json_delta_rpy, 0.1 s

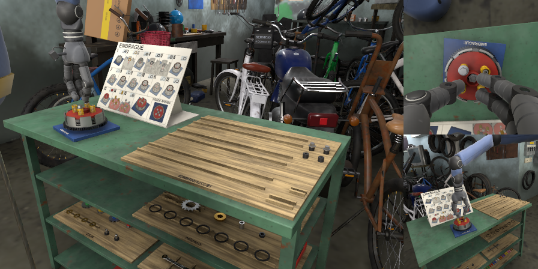R 739 149 129, 1 1 -100, 48 88 1, 18, tips 0 -21 177, 15 19 178, -15 19 178. Base. Camera -171 -511 403, 90 24 -37, 25 -97 0

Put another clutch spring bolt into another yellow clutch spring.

{"arm": {"position": {"x": -6.7, "y": -1.7, "z": -0.1}, "rotation": {"roll": -0.2, "pitch": -0.1, "yaw": 2.8}}}
